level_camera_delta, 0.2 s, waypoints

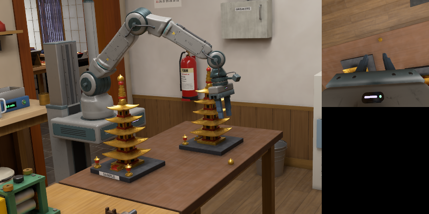R 231 435 1713, 10 99 -10, -68 0 -73, 43. Base. Camera 631, -1 22 98, 100 6 0

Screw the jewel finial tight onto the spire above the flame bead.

R505566475505495505500 B500500500
